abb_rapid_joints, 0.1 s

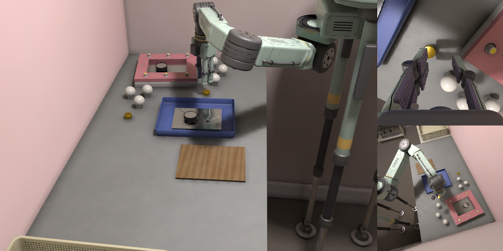R joints -54 109 83 127 -108 -84 -114, 594 -81 67, 1 0 -100, 66 -76 1, 40. Torso joints 581. Base. Camera 433 1373 860, 12 -81 -57, -99 -14 -2
MoveAbsJ [-53.8,108.5,83.2,126.6,-108.4,-84.1,-114.0], vmax, fine, tool0;
g_MoveTo 40.0;
Set_torso [580.6];
Set_base [0.0,0.0,0.0];

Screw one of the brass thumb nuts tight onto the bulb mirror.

MoveAbsJ [-56.7,107.9,85.0,129.6,-107.0,-82.5,-118.2], vmax, fine, tool0;
Set_base [-0.1,0.0,0.0];
